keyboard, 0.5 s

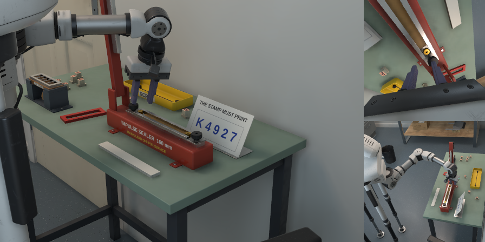R -111 517 1326, -21 97 15, -91 -14 -40, 35. Base. Camera 609, 0 40 92, 100 1 0

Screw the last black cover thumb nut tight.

> a1 r6 w2 q1
